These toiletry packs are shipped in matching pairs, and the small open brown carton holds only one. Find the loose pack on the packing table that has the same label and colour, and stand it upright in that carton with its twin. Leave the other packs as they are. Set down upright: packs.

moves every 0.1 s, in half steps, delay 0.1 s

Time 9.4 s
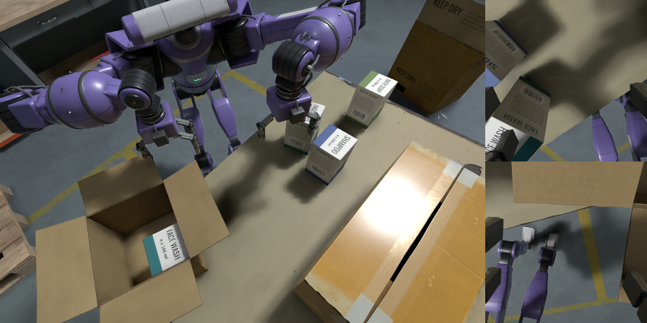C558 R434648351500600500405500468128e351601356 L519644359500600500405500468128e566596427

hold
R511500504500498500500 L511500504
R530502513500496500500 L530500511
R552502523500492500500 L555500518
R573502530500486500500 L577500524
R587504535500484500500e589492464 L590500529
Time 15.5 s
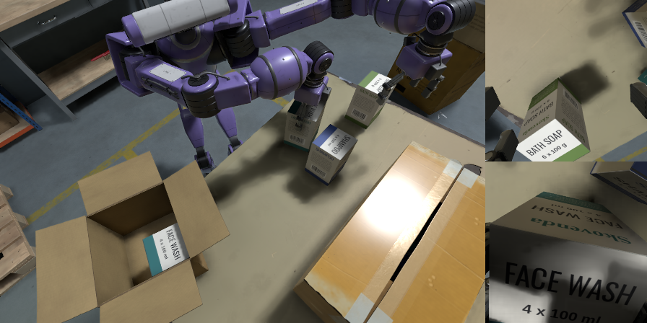C558 R543668398500600500450500413103e464609370 L611644390500600500405500468128e575603463

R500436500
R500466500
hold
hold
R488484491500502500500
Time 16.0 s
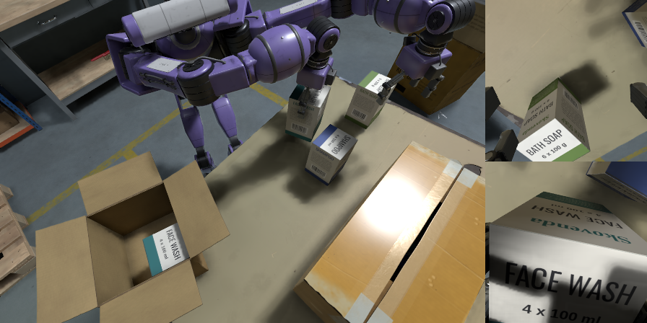C558 R543654398500600500450500413103e463602372 L611644390500600500405500468128e575603463

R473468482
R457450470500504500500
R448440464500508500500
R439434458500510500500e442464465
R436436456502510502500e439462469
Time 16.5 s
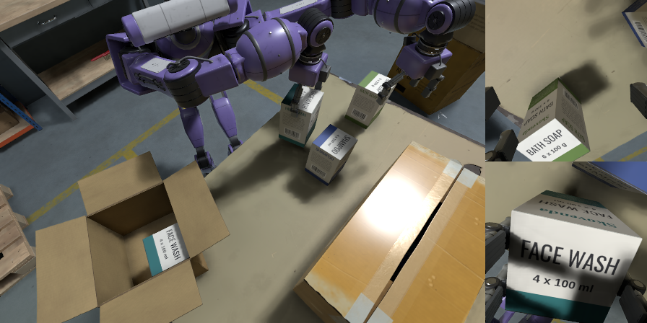C558 R535644393501600500447500415101e456597366 L611644390500600500405500468128e575603463

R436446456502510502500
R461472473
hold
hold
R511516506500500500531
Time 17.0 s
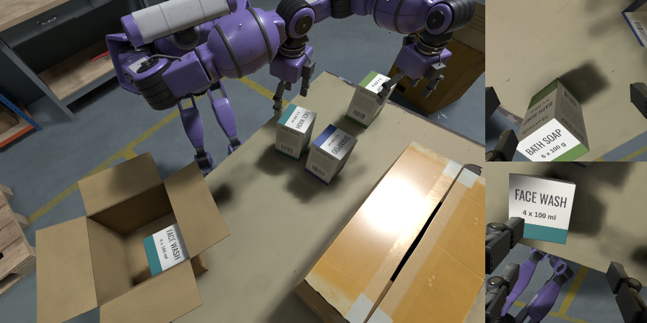C558 R522633384501600500442501419097e444591360 L611644390500600500405500468128e575603463

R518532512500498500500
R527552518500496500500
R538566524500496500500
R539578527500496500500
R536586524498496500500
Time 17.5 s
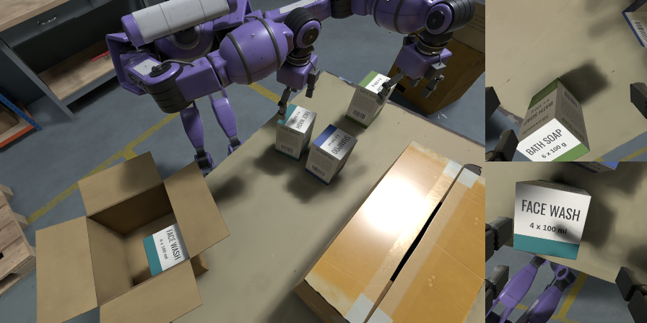C558 R528644388500600501443501418124e449596362 L611644390500600500405500468128e575603463

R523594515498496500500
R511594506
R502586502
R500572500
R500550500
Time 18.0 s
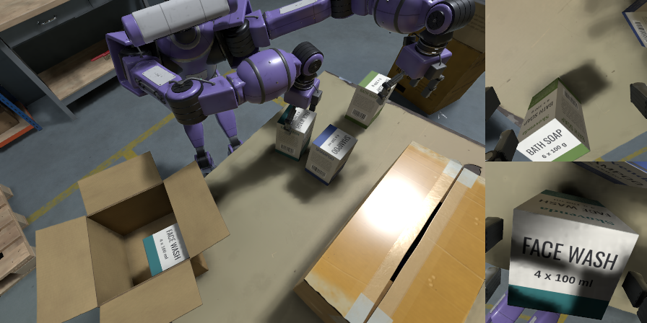C558 R534668392500600500445500416128e455609362 L611644390500600500405500468128e575603463

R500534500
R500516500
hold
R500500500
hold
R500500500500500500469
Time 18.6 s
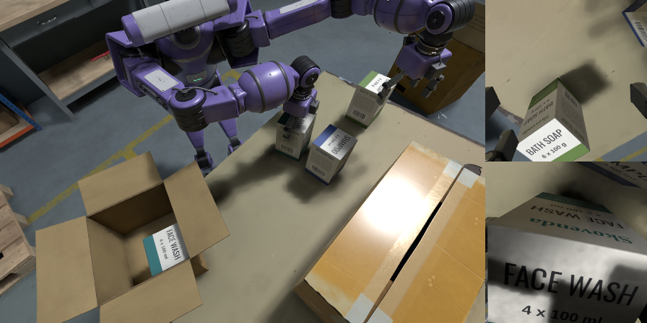C558 R534677392500600500445500416128e455614361 L611644390500600500405500468128e575603463

hold
hold
hold
hold
hold
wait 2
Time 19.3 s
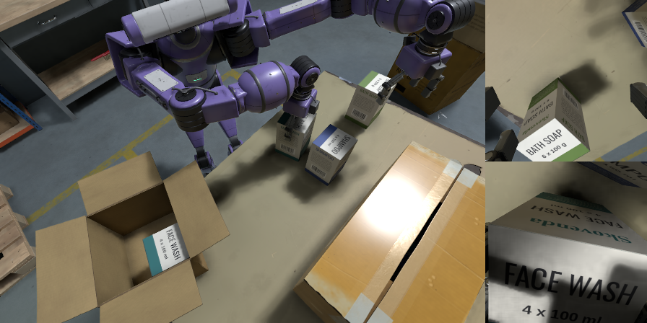C558 R534677392500600500445500416104e455614361 L611644390500600500405500468128e575603463

R500500500502500500492
hold
hold
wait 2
R500502500500500500500
hold
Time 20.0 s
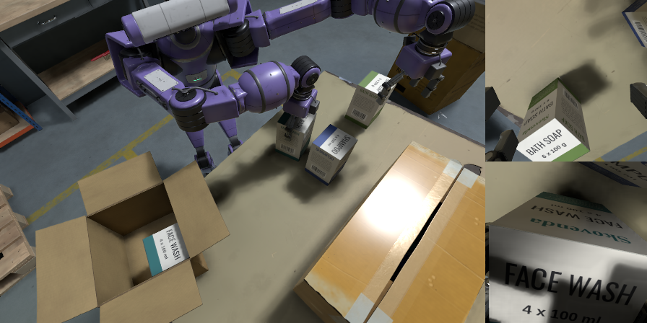C558 R534676392500600500445500416103e455614361 L611644390500600500405500468128e575603463

hold
R500480500
R500454500e499468506 Le500500500
R502420500
R500398502
R500408502
R500436500
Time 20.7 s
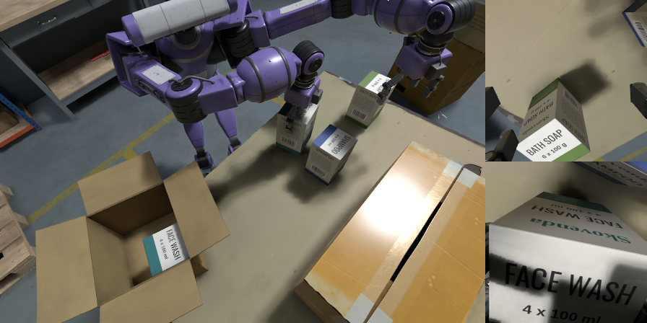C558 R534662392500600500446500416103e455606363 L611644390500600500405500468128e575603463

R500468500
hold
hold
hold
hold
R488482491
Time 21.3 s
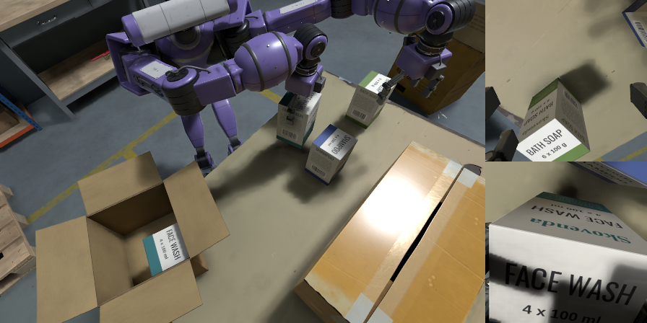C558 R534654392500600500445500416103e455601364 L611644390500600500405500468128e575603463

R473466482500502500500
R459448471500506500500
R450438465500508500500
R441430459500508500500
R435428458500510500500
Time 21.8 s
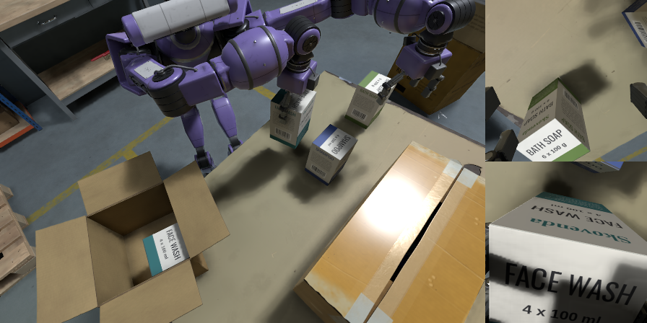C558 R526645386500600500442500418103e447597360 L611644390500600500405500468128e575603463

R432430455500510500500e435464478
R430434452500510502500e430466481
R429438450500510502500e422452490
R427442448500510500500e420454491
R423444447500510500500e421470489
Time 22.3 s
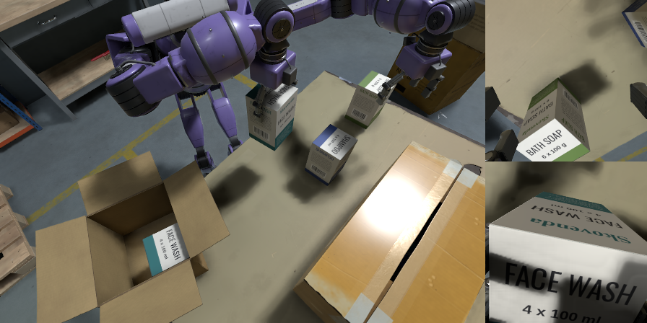C558 R508628373500600500435500424103e428587354 L611644390500600500405500469128e575603463

R419450446500512500500e425484488
R419456446500510502500e424486492
R420460444500510502500e420472503
R418466444500510502500e415474506
R416470443500510500500e422490502
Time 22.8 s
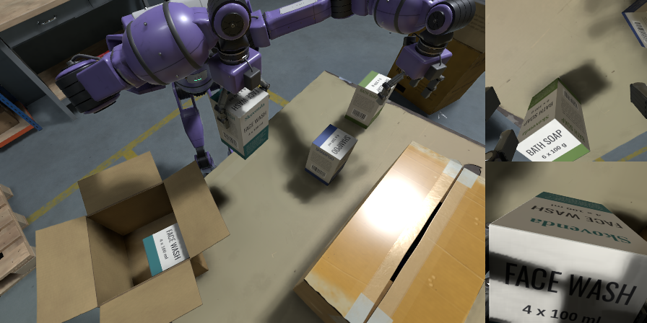C558 R486616358500600500428500430103e406581352 L611644390500600500405500469128e575603463

R416474441500510500500e427504499
R417480439500512500500e431508500
R414486441500512502500e432510502
R414490443500510502500e433508506
R414492441500510500500e431498516
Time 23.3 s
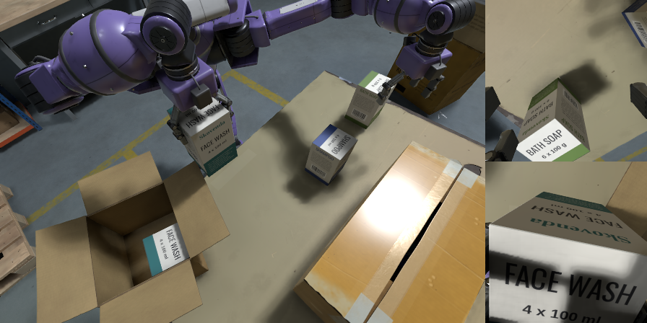C558 R463610342500600500421500438103e386581352 L611644390500600500405500469128e575603463

R414494441500510500500e435496519
R414494441498510502500e442508514
R414494441498510502500e448512512
R414496441500510500500e452512512
R414496441500510500500e456512513
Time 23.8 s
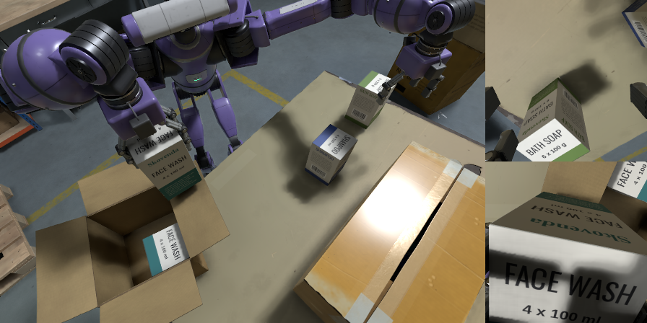C558 R439610325500600500416500446103e368583355 L611644390500600500405500468128e575603463

R414496443500510502500e463514511
R414498443500510502500e469512510
R418510442500510500500e469514510
R423526447498510500500
R445554462498506502500
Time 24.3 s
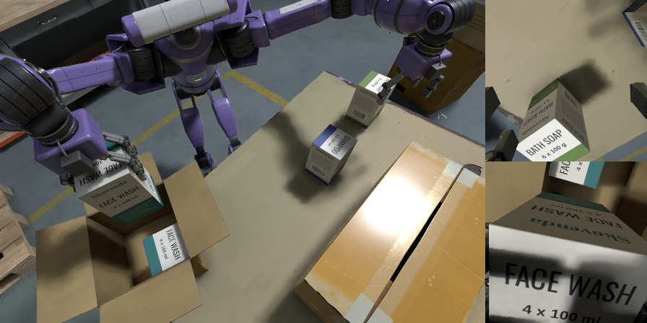C558 R416611309500600501411501454103e358587358 L611644390500600500405500468128e575603463

R470580479
R490596492
R498598498
R500600502e476526505
R502600502e481524504
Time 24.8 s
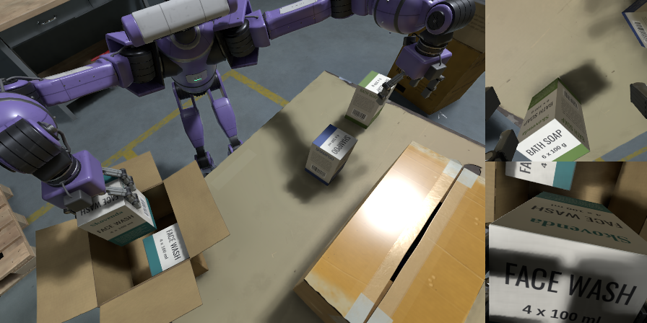C558 R407634303500600499410499456103e349596359 L611644390500600500405500468128e575603463

R502598502
R502596502
R500588502
R500576500
R500558500
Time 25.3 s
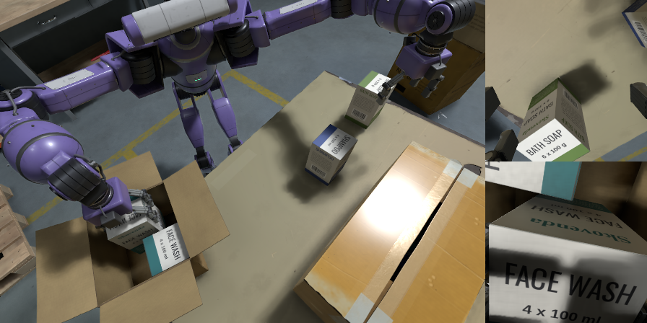C558 R407662303500600500410500456103e345604359 L611644390500600500405500468128e575603463

R500544502
R500530502
R500520502
R500508500
R500504500
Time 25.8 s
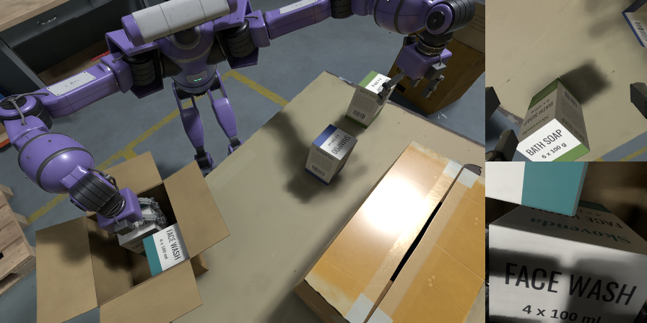C558 R407675303500600500410500456103e344608359 L611644390500600500405500468128e575603463

R500498500500502500500
hold
hold
R500502500500500500525
hold
hold
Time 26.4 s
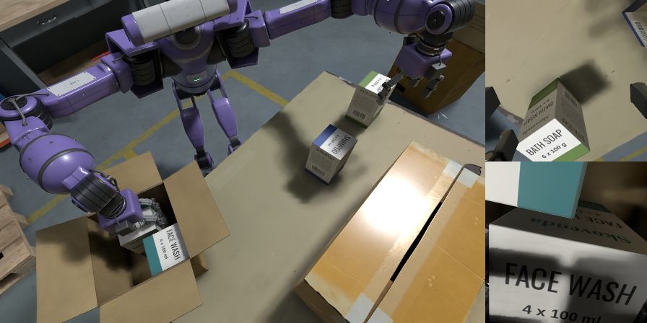C558 R407675303500600500410500457103e344609359 L611644390500600500405500468128e575603463

hold
hold
hold
hold
hold
R500480500
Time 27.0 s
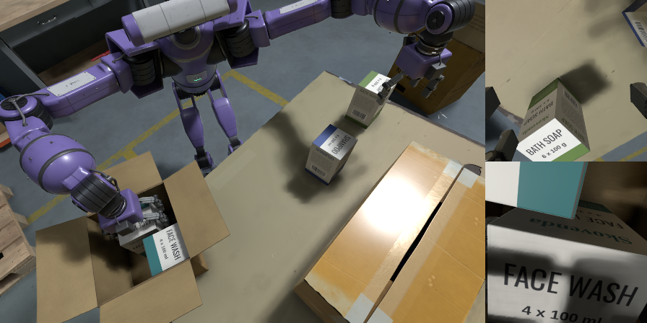C558 R407676303500600500410500457128e344609359 L611644390500600500405500468128e575603463

R500456500
R500430502
R502414502
R502400500e510470502
R500396498e514466501
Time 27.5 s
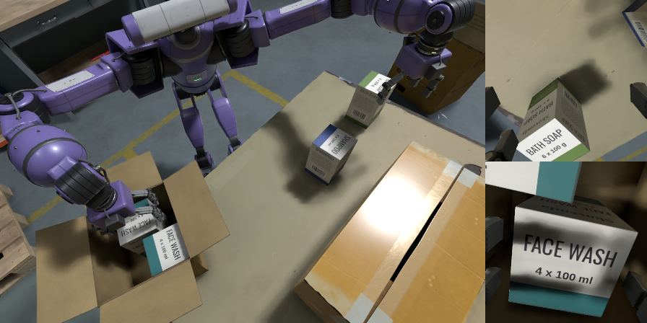C558 R407662303500600500410500457128e344605359 L611644390500600500405500468128e575603463

R500406500e517470497
R500422500
R502444500
R502464500
R500482500
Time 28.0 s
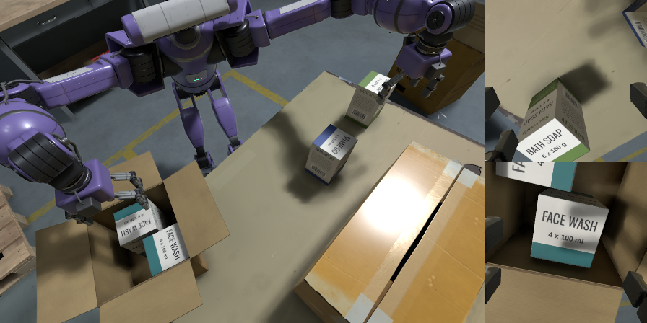C558 R407639303500600500410500457128e348598359 L611644390500600500405500468128e575603463

hold
hold
hold
hold
hold
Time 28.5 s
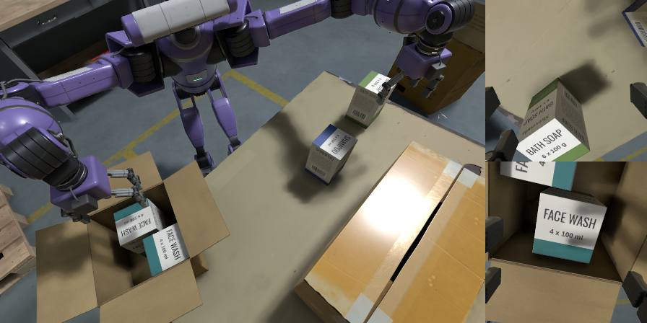C558 R407636303500600500410500457128e348598359 L611644390500600500405500468128e575603463

hold
hold
hold
hold
hold
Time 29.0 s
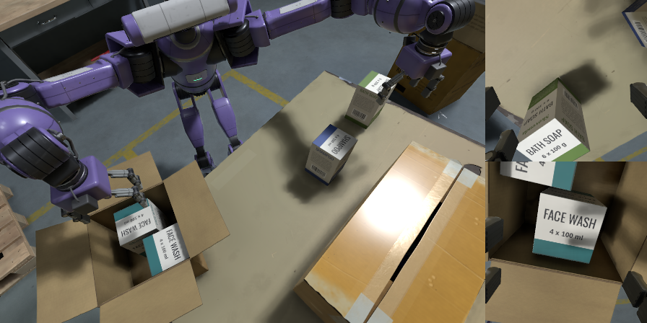C558 R407636303500600500410500457128e348598359 L611644390500600500405500468128e575603463

done
